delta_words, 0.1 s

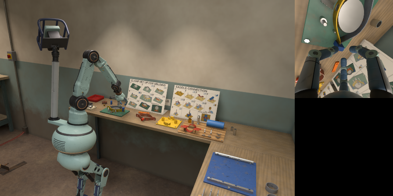R -220 746 1971, 17 89 42, 37 -45 81, 33, tips 0 -24 146, 22 12 146, -22 12 146. Base. Camera 1685, 1 32 95, 100 -3 0

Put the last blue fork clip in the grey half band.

R left 20 up 27 away 26 tipnear 2 ccw 11 tipright 2 open 1t500500500i500500500m500500500 B500500500
